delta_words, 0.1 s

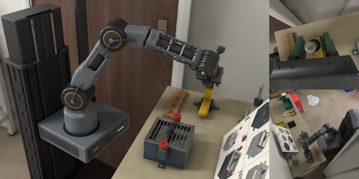R 320 613 1097, 30 71 63, 90 -1 -43, 44. Base. Camera 740, 1 52 86, 100 -2 0

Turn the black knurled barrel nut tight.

R left 1 down 1 ccw 15 close 40 B500500500
